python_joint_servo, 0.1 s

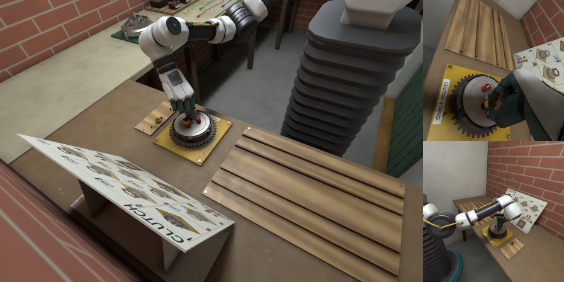R joints 36 33 71 64 -98 -68, 518 -386 86, 0 0 -100, 42 91 0, 5, tips 14 31 124, 16 59 124, 7 43 70, -10 40 62, -21 39 57. Torso joints 424. Base. Camera 917 -17 558, -53 -38 -76, -52 85 -6
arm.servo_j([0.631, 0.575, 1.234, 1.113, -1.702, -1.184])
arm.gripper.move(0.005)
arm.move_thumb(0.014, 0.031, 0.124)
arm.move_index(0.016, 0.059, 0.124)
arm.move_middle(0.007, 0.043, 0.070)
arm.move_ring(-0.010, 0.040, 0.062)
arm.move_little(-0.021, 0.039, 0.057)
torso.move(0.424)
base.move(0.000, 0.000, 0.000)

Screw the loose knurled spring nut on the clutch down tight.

arm.servo_j([0.435, 0.625, 1.506, 1.031, -1.457, -0.688])
arm.gripper.move(0.000)
arm.move_thumb(0.018, 0.050, 0.117)
arm.move_index(0.019, 0.044, 0.119)
arm.move_middle(0.007, 0.043, 0.068)
arm.move_ring(-0.010, 0.040, 0.060)
arm.move_little(-0.020, 0.040, 0.055)
